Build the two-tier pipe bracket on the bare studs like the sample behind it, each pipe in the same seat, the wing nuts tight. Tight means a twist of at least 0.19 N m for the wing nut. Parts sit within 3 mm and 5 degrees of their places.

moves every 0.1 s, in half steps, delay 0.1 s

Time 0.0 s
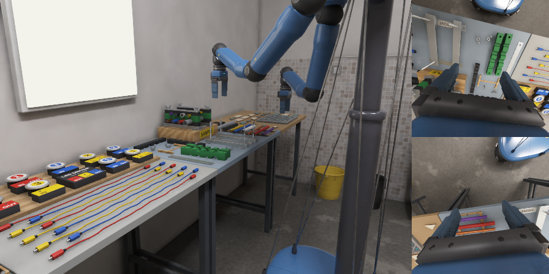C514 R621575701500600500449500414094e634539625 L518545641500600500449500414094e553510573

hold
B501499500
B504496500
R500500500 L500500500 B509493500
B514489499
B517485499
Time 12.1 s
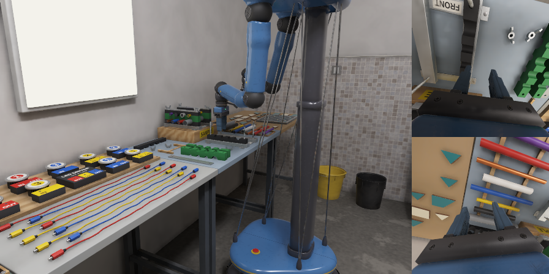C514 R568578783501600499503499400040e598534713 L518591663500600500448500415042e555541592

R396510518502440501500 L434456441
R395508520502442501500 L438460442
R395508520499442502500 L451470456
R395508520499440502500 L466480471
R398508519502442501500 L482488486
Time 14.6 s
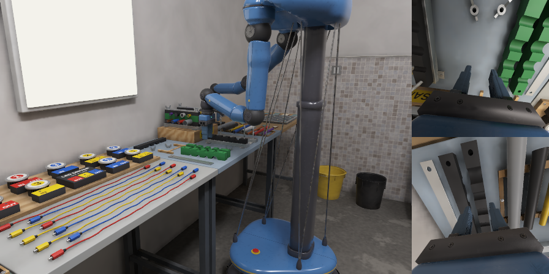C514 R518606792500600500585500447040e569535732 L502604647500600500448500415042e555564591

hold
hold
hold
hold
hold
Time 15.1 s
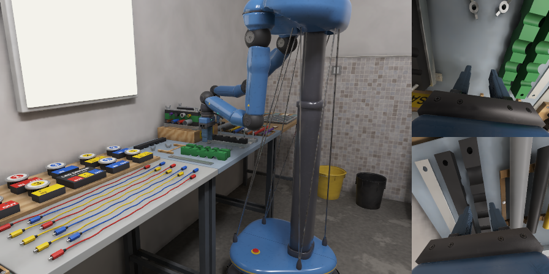C514 R518607792500600500585500447040e570537732 L502605647500600500448500415042e555566591

R503516499
R504532497
R504538497
R500534500
R500520500
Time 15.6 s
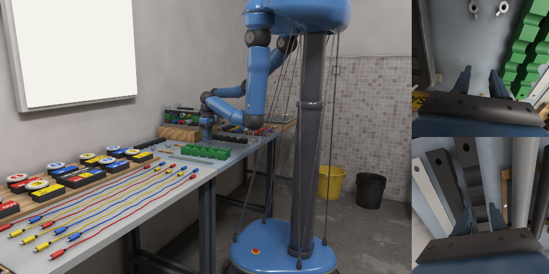C514 R519614791500600500585500447040e569536733 L502605647500600500448500415042e555566591

hold
hold
R500498500502502501460
hold
R500500500500500500500
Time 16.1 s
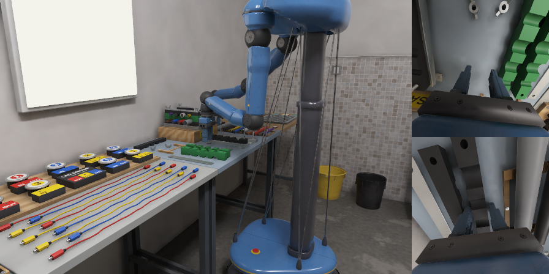C514 R519615792500600500585500447040e569536733 L502605647500600500448500415042e555566591

R500500500
hold
hold
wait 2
R500496500 L500496500
R500484500e500484500 L500484500e500484500
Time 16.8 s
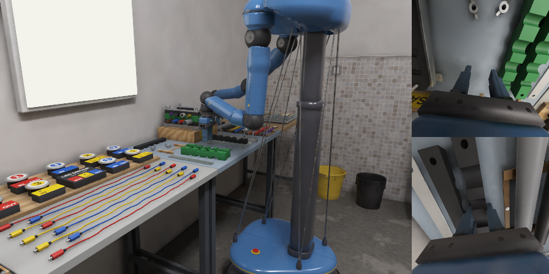C514 R519615792500600500585500447030e569536733 L502605647500600500448500415042e555566591

R500468500e499464502 L500468500e501466498
R500454500e500456500 L500456500e500456500
R501444498e504462497 L501448498e499458502
R501446498e504464497 L501448498e499458502
R501454498e500460500 L500456500e500460500
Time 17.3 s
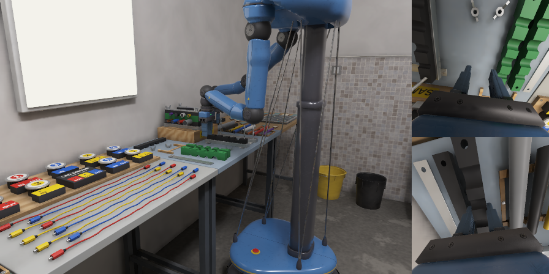C514 R518604792500600500585500447030e569526732 L502594647500600500448500415042e555556591

R500462500e499458502 L500462500e501460498
R500460500e500460500 L500460500e500460500
R500458500e500460500 L501460498e501460498
R501460498e499458502 L501462498e501460498
R501470498e498454504 L501472498e504460497
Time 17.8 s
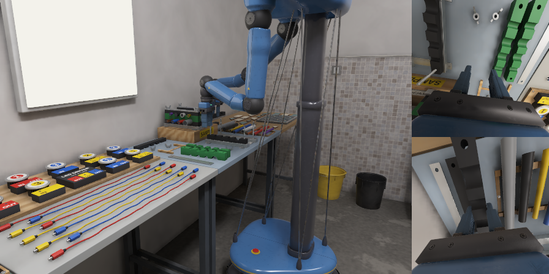C514 R518593792500600500585500447030e569515732 L502583647500600500448500415042e555544591

R500484500e498468504 L500486500e502474496
hold
hold
hold
hold
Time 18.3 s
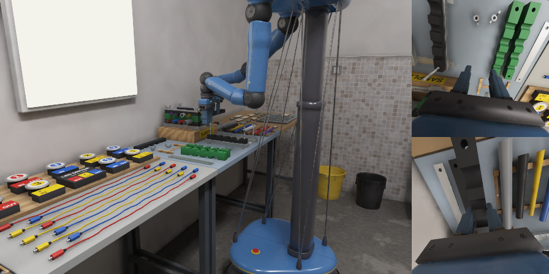C514 R518591792500600500585500447030e569511733 L502580647500600500448500415042e555541591

R514496482500516500500
R527492465500532500500
R539490443500548500500
R545486431500560500500
R551488420498570499500
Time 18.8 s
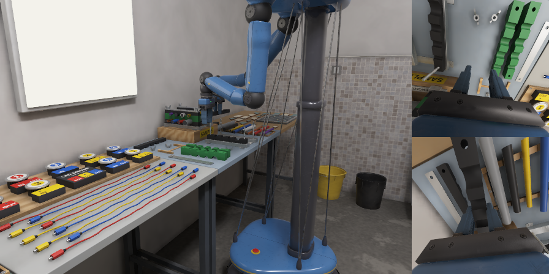C514 R525589783500600501566501425030e579525720 L501580647500600500448500415042e555541591

R550486413497578501500
R547486410499580502500
R545486406498582499500
R541486404498582499500
R536486401498582499500
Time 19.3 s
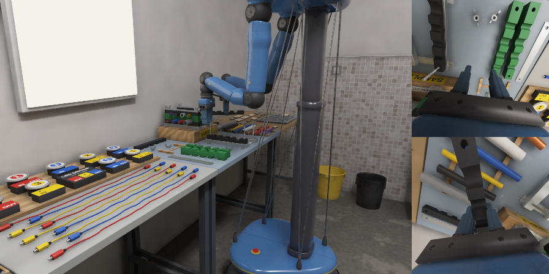C514 R538585758500600501497501400030e595537699 L501580647500600500448500415042e555541591

R532486400498572499500
R528486399498556499500
R522486398497534501500
R517486398499514502500
R514486396
